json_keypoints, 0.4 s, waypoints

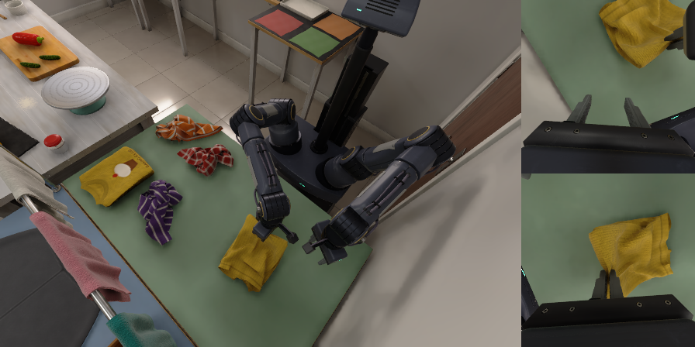R 516 105 914, 0 0 -100, 100 0 0, 5. L 470 270 962, 8 -4 -100, -50 -86 0, 60. Base. Camera 770 219 1747, -43 -29 -86, -65 75 7
{"right": {"points": [516.0, 105.3, 1033.8, 503.6, 105.5, 913.8, 528.6, 105.4, 913.9]}, "left": {"points": [460.5, 274.8, 1082.0, 449.6, 235.4, 962.2, 489.9, 304.9, 962.6]}, "base": [0.0, 0.0, 0.000]}

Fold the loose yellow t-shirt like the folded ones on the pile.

{"right": {"points": [520.8, 89.1, 1086.9, 509.3, 89.1, 966.9, 532.6, 89.0, 966.9]}, "left": {"points": [460.4, 274.8, 1081.9, 449.5, 235.4, 962.2, 489.8, 304.9, 962.6]}}
